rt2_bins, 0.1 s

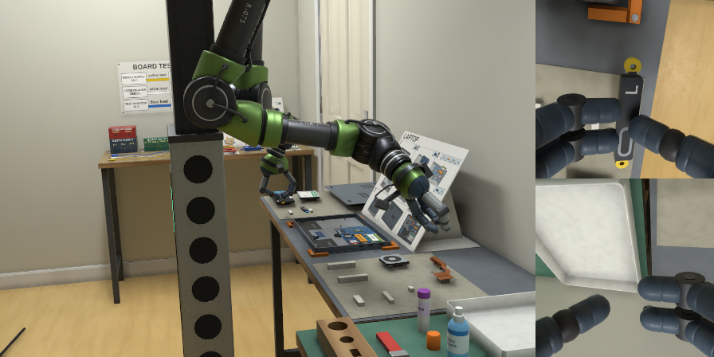R 346 -349 973, 52 -25 -82, 7 97 -25, 18, tips 0 -18 130, 12 17 131, -12 17 131. L 167 429 867, 16 0 -99, -99 0 -16, 4, tips 0 11 130, 12 -10 131, -12 -10 131. Base. Camera -182 -1409 1327, 16 97 -20, 98 -17 -4

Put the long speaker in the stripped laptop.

0 128 128 128 128 128 128 218 128 128 128 128 128 128 128 128 128 135 114 128 128 131 128 255 128 128 128 128 128 128 128 128 128 128 128 128
